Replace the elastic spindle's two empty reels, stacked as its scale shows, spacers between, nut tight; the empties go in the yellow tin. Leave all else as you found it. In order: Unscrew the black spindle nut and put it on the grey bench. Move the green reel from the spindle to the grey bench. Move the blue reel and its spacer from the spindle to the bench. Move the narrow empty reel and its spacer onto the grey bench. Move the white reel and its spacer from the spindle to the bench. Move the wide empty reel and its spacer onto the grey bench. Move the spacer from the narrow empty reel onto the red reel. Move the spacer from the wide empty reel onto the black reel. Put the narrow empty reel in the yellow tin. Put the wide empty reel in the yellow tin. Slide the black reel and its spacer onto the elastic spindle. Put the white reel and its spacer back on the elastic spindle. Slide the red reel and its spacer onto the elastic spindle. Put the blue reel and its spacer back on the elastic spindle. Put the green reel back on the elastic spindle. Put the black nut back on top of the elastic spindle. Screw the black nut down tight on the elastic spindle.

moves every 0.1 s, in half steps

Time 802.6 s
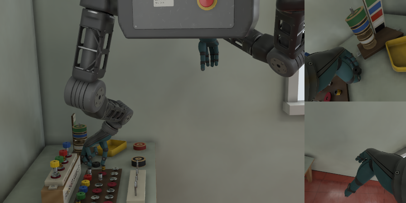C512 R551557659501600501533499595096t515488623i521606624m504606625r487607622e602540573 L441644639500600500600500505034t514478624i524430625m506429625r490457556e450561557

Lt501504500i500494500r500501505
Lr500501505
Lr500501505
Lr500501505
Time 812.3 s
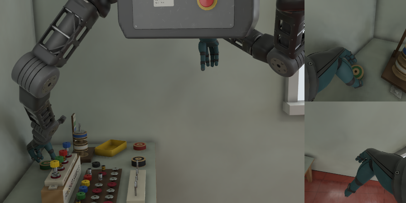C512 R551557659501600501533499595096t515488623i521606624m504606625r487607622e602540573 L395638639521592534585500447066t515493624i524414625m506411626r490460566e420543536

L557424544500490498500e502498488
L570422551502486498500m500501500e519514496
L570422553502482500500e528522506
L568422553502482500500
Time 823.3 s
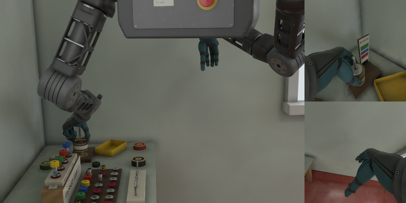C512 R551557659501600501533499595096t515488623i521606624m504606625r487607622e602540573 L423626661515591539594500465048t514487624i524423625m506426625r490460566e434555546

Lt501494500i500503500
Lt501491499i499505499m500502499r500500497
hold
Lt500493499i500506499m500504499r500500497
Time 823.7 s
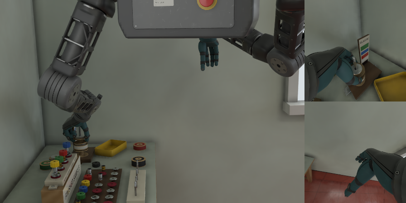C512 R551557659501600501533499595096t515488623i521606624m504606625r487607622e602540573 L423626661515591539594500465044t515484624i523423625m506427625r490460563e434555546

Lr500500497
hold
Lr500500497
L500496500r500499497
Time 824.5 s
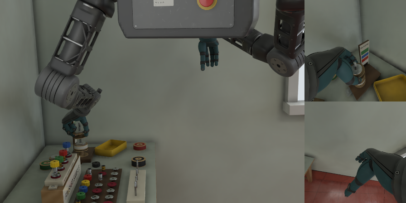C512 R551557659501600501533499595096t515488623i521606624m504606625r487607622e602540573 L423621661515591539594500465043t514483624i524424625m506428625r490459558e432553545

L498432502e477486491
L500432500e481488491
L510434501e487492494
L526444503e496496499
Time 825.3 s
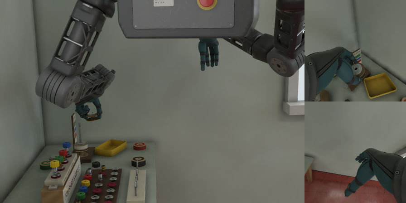C512 R551557659501600501533499595096t515488623i521606624m504606625r487607622e602540573 L440605662515591539594500465043t515484624i524424625m506429625r490458557e435555545

L596552506e558528518
L594558506e558524520
L592562504e558522520
L590566504e543514530
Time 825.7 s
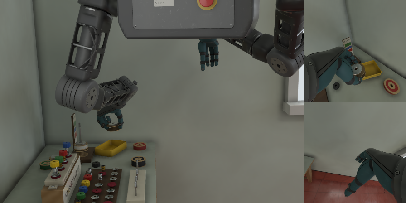C512 R551557659501600501533499595096t515488623i521606624m504606625r487607622e602540573 L459617663515591539594500465043t515484624i524424625m506429625r490458557e447560550

L582570503e529510538
L572572503502500500500e523506543
L552566501e513504538
L530552500e508502529
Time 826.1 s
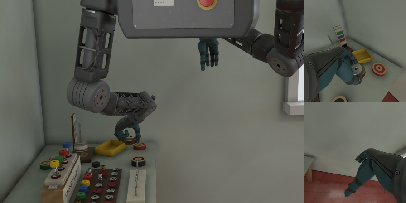C512 R551557659501600501533499595096t515488623i521606624m504606625r487607622e602540573 L474631664514591539594500465043t515484624i524424625m506429625r490458557e453562558

L510528501
L502510500
hold
hold
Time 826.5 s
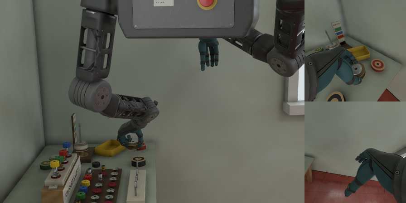C512 R551557659501600501533499595096t515488623i521606624m504606625r487607622e602540573 L476635664514591539594500465043t515484624i524424625m506429625r490458557e453562560

L502518498496500501500t499494499m500501500
L504536497494500503500
L506538497e510502517
L502528496498500502500t500496500i499504500e500500518
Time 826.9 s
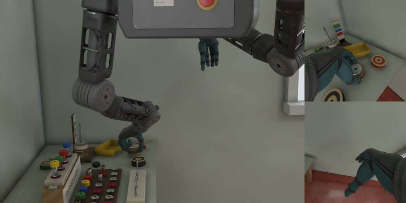C512 R551557659501600501533499595096t515488623i521606624m504606625r487607622e602540573 L476640664513592537594500465042t514483624i524424625m506428625r490458557e455562562

L498516500t501499500i500501500m500501500
Lt501501500i500499500m500499500
Lt501503500i500497500m500496500
L500500498t500505500i500495500m500494500
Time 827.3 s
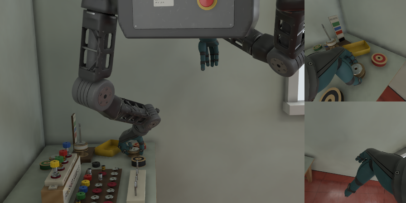C512 R551557659501600501533499595096t515488623i521606624m504606625r487607622e602540573 L476643664513592536594501465046t514485624i524422625m506427625r490458557e455562564

Lt500510500i500490500m500487500r500501504
Lt500507500i500492500r500501505
Lt501503500i500497500r500501506
Lr500501505
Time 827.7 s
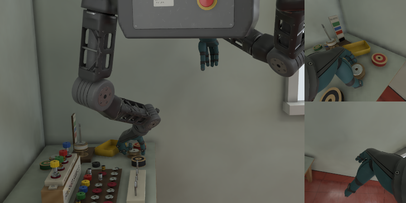C512 R551557659501600501533499595096t515488623i521606624m504606625r487607622e602540573 L476643663513592536594501465064t515493624i524413625m506415625r490459562e455562563

hold
Li499500500
Lr500500501
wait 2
L496472499t500501500i500499500m500498500
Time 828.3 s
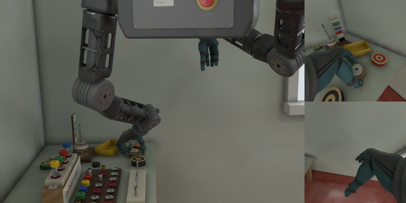C512 R551557659501600501533499595096t515488623i521606624m504606625r487607622e602540573 L476643663513592536594501465064t515493624i523414625m506414625r490460566e455562563

L488442500
L464422499m500499500
L437418500
L422420498e429478473
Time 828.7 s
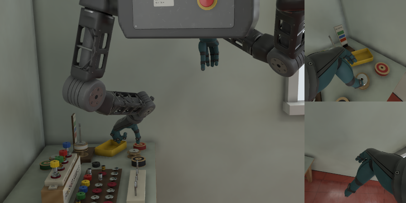C512 R551557659501600501533499595096t515488623i521606624m504606625r487607622e602540573 L469629663513592536594501465066t515493624i523413625m506413625r490460566e447561558

L416424497502500498500e424472476
L414426497
L410430496
L408434496502500498500
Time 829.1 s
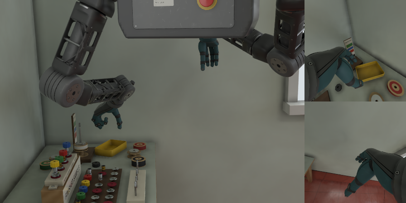C512 R551557659500600501533499595096t515488623i521606624m504606625r487607622e602540573 L452613662514592537594500465066t515493624i523413625m506413625r490460566e432554552

L404438498e437460476
L400446497e438456478
L400460497502498500500e446458479
L416504495
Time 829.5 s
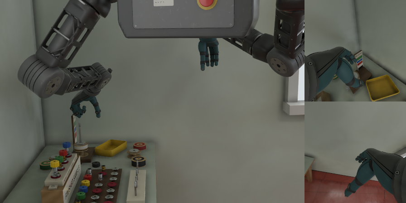C512 R551557659500600501533499595096t515488623i521606624m504606625r487607622e602540573 L434602662515591538594500465066t515493624i523413625m506413625r490460566e420546547

L438550496
L470584498
L492594499e523520509
L502584498
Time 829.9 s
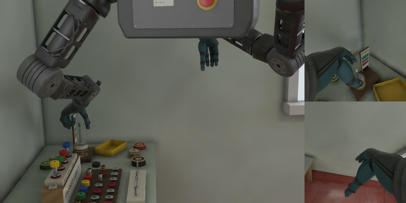C512 R551557659501600501533499595096t515488623i521606624m504606625r487607622e602540573 L423616661515591539594500465066t515493624i523413625m506413625r490460566e421547547

L502564498
L502534500500502500500
L500512500
L498500500
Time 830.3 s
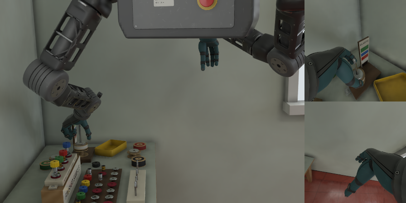C512 R551557659501600501533499595096t515488623i521606624m504606625r487607622e602540573 L423624661515591539594500465066t515493624i523413625m506413625r490460566e424549549

hold
L502502500
L500518502
L500534502
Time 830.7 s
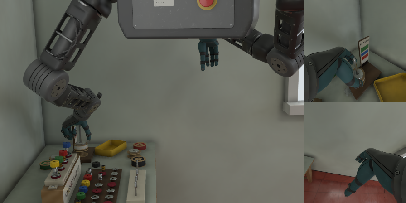C512 R551557659501600501533499595096t515488623i521606624m504606625r487607622e602540573 L423626661515591539594500465066t515493624i523413625m506413625r490460566e425550549

L500538500
L500528500
L500516500
hold
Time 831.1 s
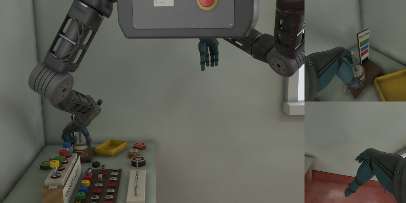C512 R551557659501600501533499595096t515488623i521606624m504606625r487607622e602540573 L423632661515591539594500465066t515493624i523413625m506413625r490460566e428551551

hold
Lt500494500i500505500m500505500
hold
Li500505500m500505500
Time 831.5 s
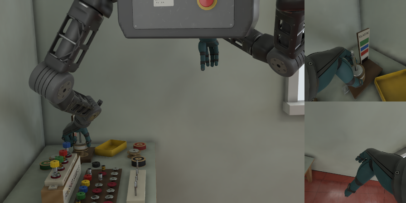C512 R551557659501600501533499595096t515488623i521606624m504606625r487607622e602540573 L423632661515591539594500465058t515490624i523417625m506417625r490460566e428552551

Lt500495500i500505500m500505500
Lt500501500i500505500m500505500
Lt500501500i500505500m500505500
Li500505500m500500501
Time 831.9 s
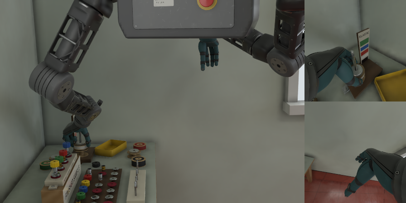C512 R551557659501600501533499595096t515488623i521606624m504606625r487607622e602540573 L423632661515591539594500465052t515490624i523423626m506422625r490460566e428552551

Li500505500m500499500
Lt500497500i500501500m500501500
Lt500492500i500502500m500504499r500500499
Lt501487499i500504499m500506499r500500497
Lt501487499i500506499
L500496500t501487499i499507499m500507499r500500497
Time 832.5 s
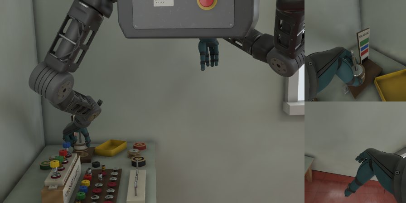C512 R551557659501600501533499595096t515488623i521606624m504606625r487607622e602540573 L423632661515591539594500465050t515488624i524424626m506423625r490460564e428552551

L498476500r500500497e486490496
L498454500e477484491
L498438502r500500497e474482486
L500432502e474482486
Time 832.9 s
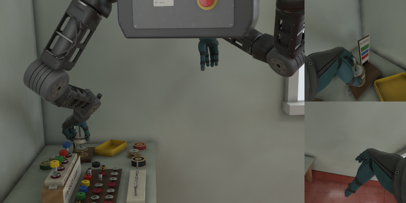C512 R551557659501600501533499595096t515488623i521606624m504606625r487607622e602540573 L423624661515591539594500465049t515488624i524424626m506424625r490460560e424549549

L498428500500498500500r500499497e474480486
L498426500e475478489
L498428502e477478491
L494430503r500499498e476478495
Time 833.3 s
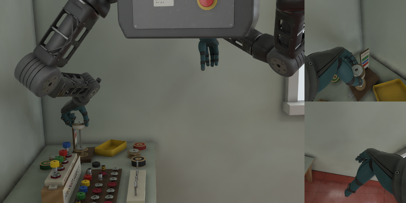C512 R551557659500600501533499595096t515488623i521606624m504606625r487607622e602540573 L423609661514591539594500465049t515488624i523424626m506424625r490459557e419545547

L472432515e471476504
L446440529e468474516
L422468542e470476528
L407502548e477482539
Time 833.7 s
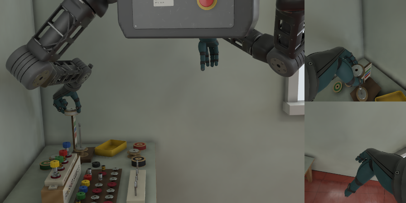C512 R551557659500600501533499595096t515488623i521606624m504606625r487607622e602540573 L416597665514591539594500465049t515488624i523425626m506424625r490458556e413540549

L405532550e486490547
L415556546e498500550
L448584530e517516542
L476604513e534532535
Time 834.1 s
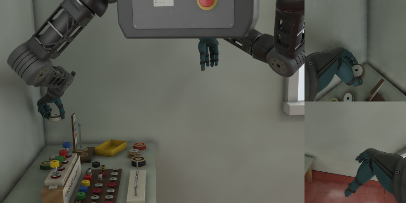C512 R551557659501600501533499595096t515488623i521606624m504606625r487607622e602540573 L396608675514591539594500465049t515488624i523425626m506424625r490458556e412539559

L496618501e546540532
L502616498e550540535
L506596499
L506570499500502500500
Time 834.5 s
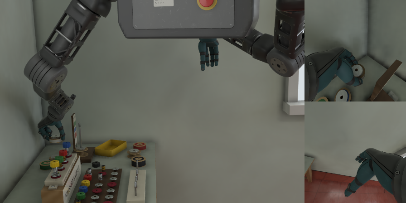C512 R551557659501600501533499595096t515488623i521606624m504606625r487607622e602540573 L395630676514591539594500466049t515488624i523425626m506424625r490458556e421547567

L504538499
hold
hold
hold
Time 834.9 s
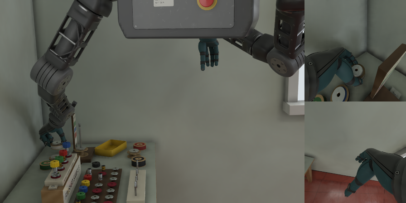C512 R551557659501600501533499595096t515488623i521606624m504606625r487607622e602540573 L395635676515591539594500465049t515488624i523425626m506424625r490458556e424549569

L500520500498500500500
L500540500496500499500
L502544502
L500532502498500500500t500490499i500505499m500504499r500499500
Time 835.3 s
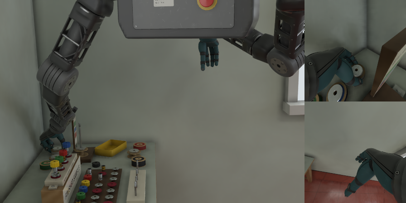C512 R551557659501600501533499595096t515488623i521606624m504606625r487607622e602540573 L395642676515592537594499465049t515488624i523425626m506424625r490458556e427550573

L498518500t500497500i500502500m500501500
Lt500501500i500499500m500499500r500501500
Lt500503500i500496500m500496501r500501500
Lt500504500i500494500m500493501
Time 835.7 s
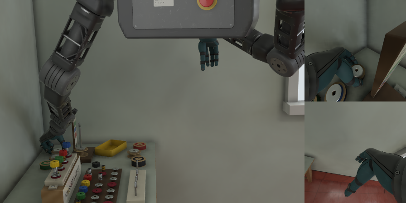C512 R551557659501600501533499595096t515488623i521606624m504606625r487607622e602540573 L395643676515592537594499465054t515492624i524422626m507425625r490458556e428550574

Lt500506500i500490500m500487501r500501504
Lt500504500i500493500m500485500r500501506
Lt500499500m499486500r500500507
Lm499490500r500501506
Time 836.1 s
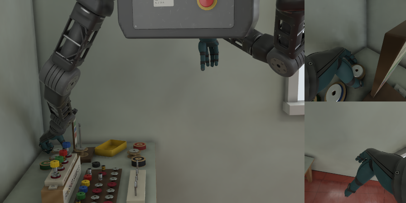C512 R551557659501600501533499595096t515488623i521606624m504606625r487607622e602540573 L395643676515592537594499465067t515495624i524414626m507412624r490459563e428550574

Lt500497500
hold
Lm499497501r500500501
Lm499498501
L500498498t500501500i500499500
L498472498
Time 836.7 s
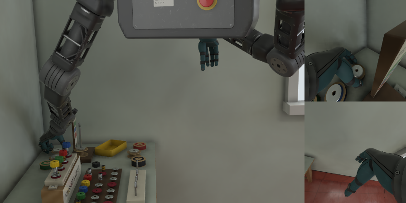C512 R551557659501600501533499595096t515488623i521606624m504606625r487607622e602540573 L395643676515592537594499465066t515493624i524414626m506410625r490460566e428550574

L496440498i500499500m500500501
L496408499m501503500e447470455
L498392500500498500500m501504500e441462456
L500384502
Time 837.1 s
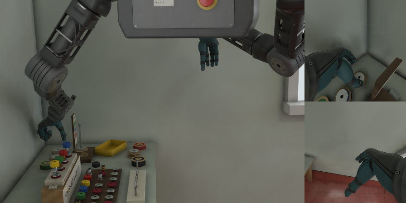C512 R551557659500600501533499595096t515488623i521606624m504606625r487607622e602540573 L395626676514592537594499465067t515494625i524413626m506411625r490460566e419545566

L502384500m500502500
L517390490
L537402479e471472458
L565432464502500500500e488488454
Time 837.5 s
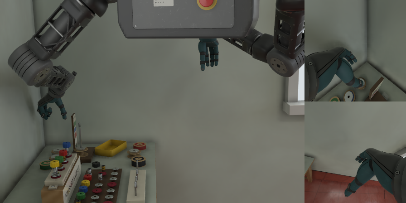C512 R551557659500600501533499595096t515488623i521606624m504606625r487607622e602540573 L398606674514592537594499466066t515494625i524413626m506413625r490460566e411538557

L589464455e506506450
L599500448504500499500e525522451
L595528450e536528458
L567562464e537530477
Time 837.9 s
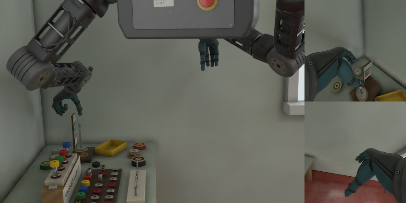C512 R551557659501600501533499595096t515488623i521606624m504606625r487607622e602540573 L418601663514591539594500466066t515494625i524413626m506413625r490460566e415541548

L539586481e537530495
L517600494e537532507
L506602497e537530513
L502588498e530524516
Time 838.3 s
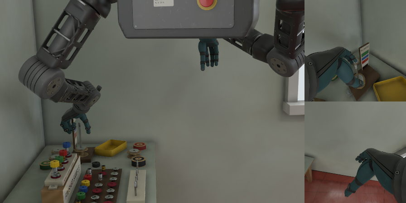C512 R551557659501600501533499595096t515488623i521606624m504606625r487607622e602540573 L423618661515591539594500466066t515494624i524413626m506413625r490460566e423548548

L502566498
L500534500
L500512500
hold
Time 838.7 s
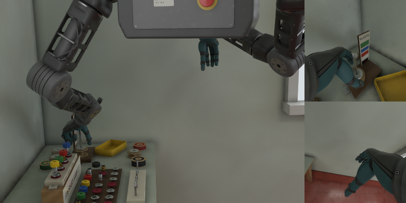C512 R551557659501600501533499595096t515488623i521606624m504606625r487607622e602540573 L423630661515591539594500466066t515494624i524413626m506413625r490460566e426551550

hold
L500522500
L500544502500502500500
L500548502
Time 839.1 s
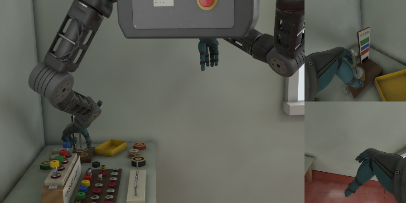C512 R551557659501600501533499595096t515488623i521606624m504606625r487607622e602540573 L423634661515591539594500465066t515494624i524413626m506413625r490460566e428552552

L500536502
L500520498
hold
hold
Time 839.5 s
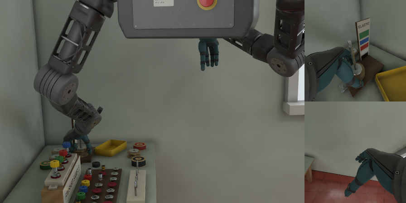C512 R551557659501600501533499595096t515488623i521606624m504606625r487607622e602540573 L423639661515591539594500465066t515494624i524413626m506413625r490460566e430553553

Lt500495500i500505500m500505500
hold
Li500505500m500505500
Lt500496500i500505500m500505500
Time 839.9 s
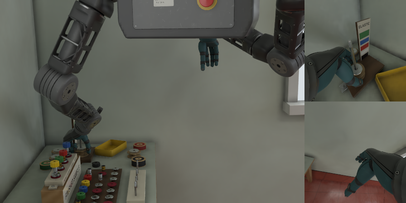C512 R551557659501600501533499595096t515488623i521606624m504606625r487607622e602540573 L423639661515591539594500465057t515489625i524418626m506418625r490460566e430553553

Lt500496500i500505500m500505500
Lt499496500i500505500m500505500
Lt499496500i500505500m500505500
Lt500501500i500505500m500505500
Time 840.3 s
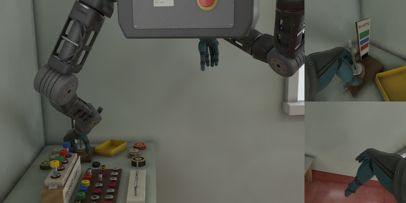C512 R551557659501600501533499595096t515488623i521606624m504606625r487607622e602540573 L423639661515591539594500465047t515486625i524424626m506425625r490460566e430553553

Li500501500m500505500
Lm500505500
Lm500505500
Lm500505500
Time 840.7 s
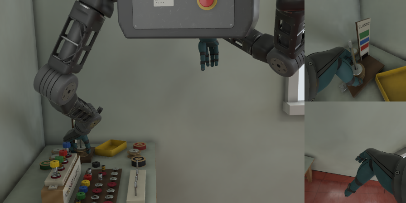C512 R551557659501600501533499595096t515488623i521606624m504606625r487607622e602540573 L423639661515591539594500465046t515488625i524424626m506430625r490460566e430553553

Lm500505500
Lm500505500
Lm500506500
Lm500506500
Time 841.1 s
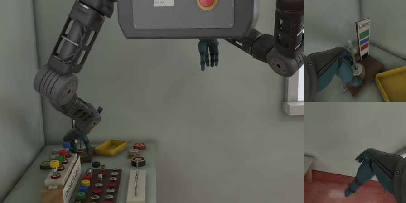C512 R551557659501600501533499595096t515488623i521606624m504606625r487607622e602540573 L423639661515591539594500465043t515488625i524424626m506437626r490460566e430553553

Lm500506500
Lm500506500
Lt500497500i500501500m500502499
Lt500491499i500503499m500503498r500500499
Lt500489499i499504499m500504497r500500497
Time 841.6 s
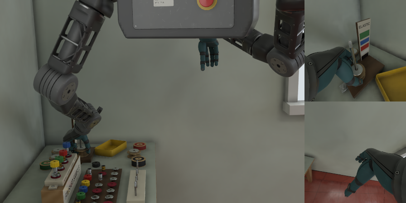C512 R551557659501600501533499595096t515488623i521606624m504606625r487607622e602540573 L423639661515591539594500465040t515488624i524426625m506440626r490460566e430553553

hold
Li500504500m500505499r500500497
Lr500500497
hold
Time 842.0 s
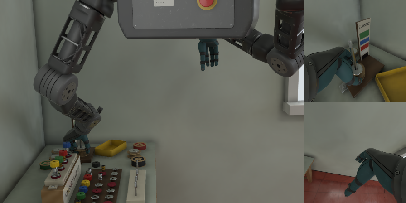C512 R551557659501600501533499595096t515488623i521606624m504606625r487607622e602540573 L423639661515591539594500465037t515485624i524427625m507441625r490460562e430553553

L500496502t501492500r500500497
L500478502
L500454500e477486489
L500438500r500499499e470480484
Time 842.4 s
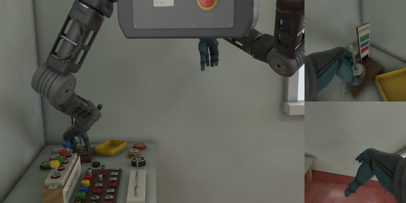C512 R551557659501600501533499595096t515488623i521606624m504606625r487607622e602540573 L423634661515591539594500465037t514486625i524427625m507441625r490460559e428552552

L498432502e470478484
L498428502e472480484
L500426502t502491499r500499499e474480486
L498428502e473480488
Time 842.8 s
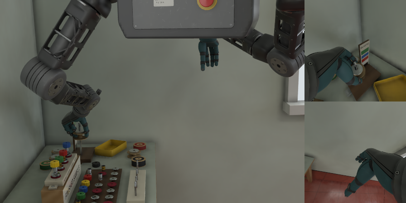C512 R551557659500600501533499595096t515488623i521606624m504606625r487607622e602540573 L423619661515591539594500465037t515486625i524427625m507441625r490459558e422548548

L498428502e475478491
L498428502500498500500e477480493
L504432499e481482493
L534452490e497496490
